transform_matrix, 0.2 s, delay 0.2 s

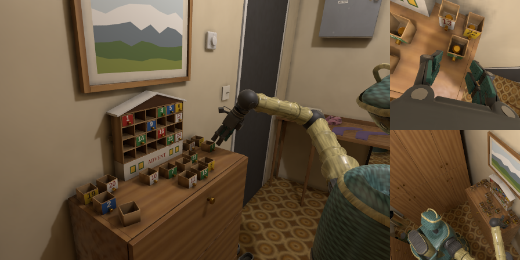R 589 -410 80, 48 -12 -87, -23 -97 1, 62. Camera 368 634 468, 30 -90 -32, -94 -33 3
matrix: 0.846 -0.230 0.482 0.589 -0.197 -0.973 -0.119 -0.410 0.496 0.005 -0.868 0.080; gripper: 0.062

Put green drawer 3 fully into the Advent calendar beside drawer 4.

matrix: 0.847 -0.232 0.479 0.592 -0.198 -0.973 -0.120 -0.410 0.494 0.007 -0.869 0.070
